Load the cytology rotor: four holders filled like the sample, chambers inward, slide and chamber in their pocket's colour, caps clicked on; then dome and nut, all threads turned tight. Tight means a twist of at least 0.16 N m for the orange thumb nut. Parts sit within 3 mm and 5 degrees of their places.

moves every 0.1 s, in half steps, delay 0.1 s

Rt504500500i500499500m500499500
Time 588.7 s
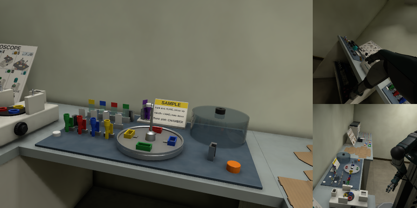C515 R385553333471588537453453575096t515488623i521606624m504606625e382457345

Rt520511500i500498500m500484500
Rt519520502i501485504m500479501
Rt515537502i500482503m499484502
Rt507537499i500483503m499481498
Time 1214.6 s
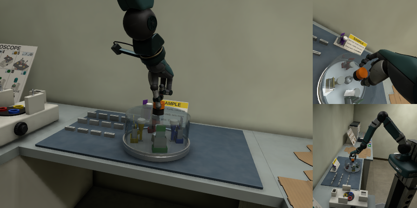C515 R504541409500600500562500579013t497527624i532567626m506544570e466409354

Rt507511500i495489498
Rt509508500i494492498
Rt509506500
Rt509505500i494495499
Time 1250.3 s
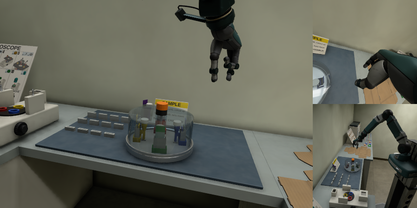C515 R544518400500600500579500561029t515516625i515577626m507543574e473404340

hold
hold
hold
hold
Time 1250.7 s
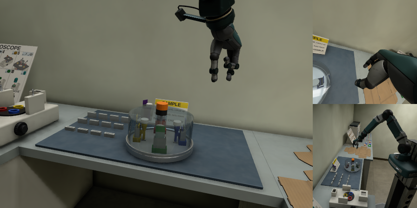C515 R544518400500600500579500561029t515516625i515577626m507543574e473404340

done
